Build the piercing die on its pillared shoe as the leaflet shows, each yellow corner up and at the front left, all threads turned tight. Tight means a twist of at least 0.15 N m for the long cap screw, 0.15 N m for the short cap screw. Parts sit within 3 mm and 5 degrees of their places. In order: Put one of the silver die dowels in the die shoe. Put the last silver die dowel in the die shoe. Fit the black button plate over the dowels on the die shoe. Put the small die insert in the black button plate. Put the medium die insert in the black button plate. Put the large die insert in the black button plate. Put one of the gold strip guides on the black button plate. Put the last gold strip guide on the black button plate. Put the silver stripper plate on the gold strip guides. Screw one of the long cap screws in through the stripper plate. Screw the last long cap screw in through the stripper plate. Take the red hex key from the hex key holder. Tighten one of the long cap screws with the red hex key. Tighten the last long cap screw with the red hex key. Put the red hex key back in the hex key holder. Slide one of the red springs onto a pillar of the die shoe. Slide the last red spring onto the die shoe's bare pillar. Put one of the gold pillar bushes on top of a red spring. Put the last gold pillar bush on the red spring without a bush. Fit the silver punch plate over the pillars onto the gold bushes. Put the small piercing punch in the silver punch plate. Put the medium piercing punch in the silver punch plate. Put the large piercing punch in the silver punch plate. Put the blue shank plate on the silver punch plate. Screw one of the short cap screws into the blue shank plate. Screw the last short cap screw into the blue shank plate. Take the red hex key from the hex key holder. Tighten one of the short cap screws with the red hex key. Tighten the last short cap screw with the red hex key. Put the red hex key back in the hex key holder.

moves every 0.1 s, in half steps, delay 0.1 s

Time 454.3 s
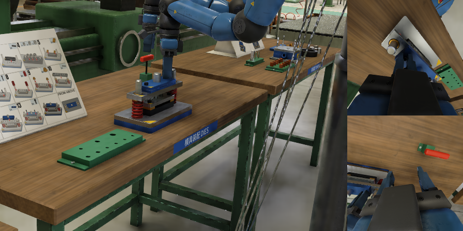C518 R483586720495600501511499599065e562543699 L501599667500600500499500400012e557544610

L500498500502568501500
hold
hold
L500498500500500500500
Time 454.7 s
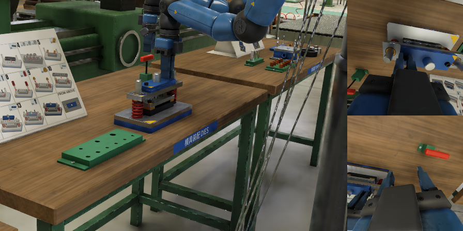C518 R483586720495600501511499599065e562543699 L501599667500600500449500414012e557544610

L500498500500500500510
hold
hold
hold
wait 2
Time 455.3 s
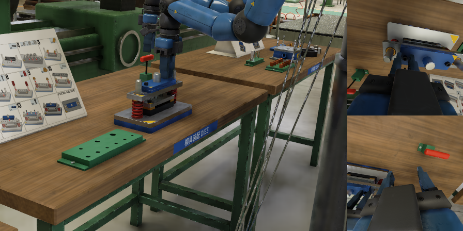C518 R483586720495600501511499599065e562543699 L501598667500600500449500414022e557544610

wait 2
L501488498
L501476498502500501500
L504462498508500507500
L508454495516500516500
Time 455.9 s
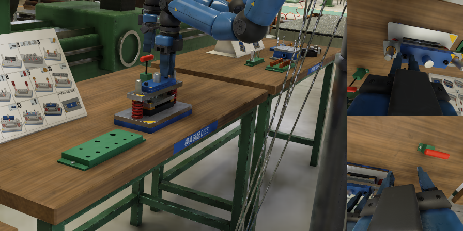C518 R483586720495600501511499599065e562543699 L501596667499600501449500414022e557544610

L517458487527496525500
L528468477535494532500
L536476466540494535500
L545480459542492534500
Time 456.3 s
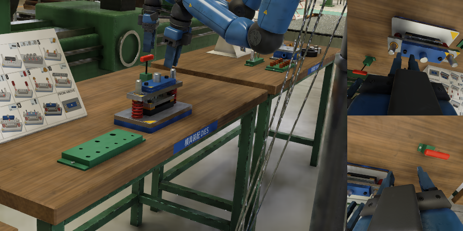C518 R483587720495600501511499599065e562543699 L504587664482597519450507414022e569550598

L548484458541492533500
L546486462538494530500
L537488468532496524500
L529492475525496517500
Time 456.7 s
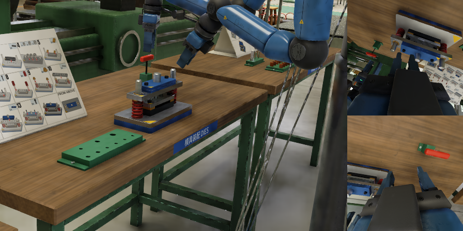C518 R483586720495600501511499599065e562543699 L514583656458579544451521415022e593552573

L518496485514498511500
L510498492508498507500
hold
L501500498502500501500
